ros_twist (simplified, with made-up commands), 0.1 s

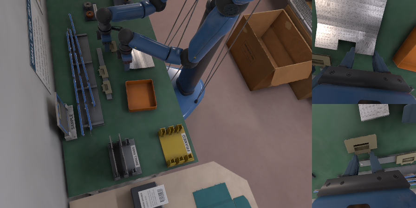R 467 -130 46, 4 0 -100, 8 100 1, 35. L 396 10 38, 1 0 -100, 8 100 0, 52. Base. Camera 600 696 1082, -24 -35 -90, -93 35 12

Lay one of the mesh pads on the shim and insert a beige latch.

right_twist: {linear: {x: 0.000, y: 0.000, z: 0.000}, angular: {x: 0.00, y: 0.00, z: 0.00}}
right_gripper: {position: 0.028}
left_twist: {linear: {x: 0.004, y: 0.000, z: -0.068}, angular: {x: -0.01, y: 0.12, z: -0.01}}
left_gripper: {position: 0.047}
cmd_vel: {linear: {x: 0.000, y: 0.000}, angular: {z: 0.00}}
